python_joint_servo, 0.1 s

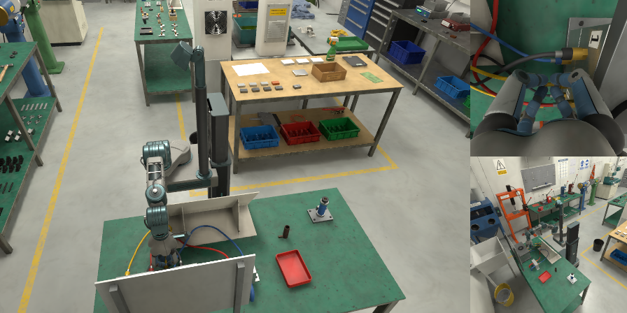R joints -54 -35 46 59 0 71 44, 168 655 119, 0 8 -100, 71 70 6, 12, tips 0 -14 156, 17 0 157, 0 17 157, -15 0 157. Torso joints 567. Base. Camera 84 1363 1271, -19 -73 -66, -97 22 4
arm.servo_j([-0.948, -0.604, 0.797, 1.025, 0.006, 1.239, 0.766])
arm.gripper.move(0.012)
arm.move_thumb(0.000, -0.014, 0.156)
arm.move_index(0.017, 0.000, 0.157)
arm.move_middle(0.000, 0.017, 0.157)
arm.move_ring(-0.015, 0.000, 0.157)
torso.move(0.567)
base.move(0.000, 0.000, 0.000)

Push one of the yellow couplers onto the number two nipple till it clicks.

arm.servo_j([-0.946, -0.606, 0.793, 1.029, 0.006, 1.239, 0.766])
arm.gripper.move(0.008)
arm.move_thumb(0.000, -0.020, 0.156)
arm.move_index(0.018, 0.000, 0.155)
arm.move_middle(0.000, 0.018, 0.155)
arm.move_ring(-0.018, 0.000, 0.155)
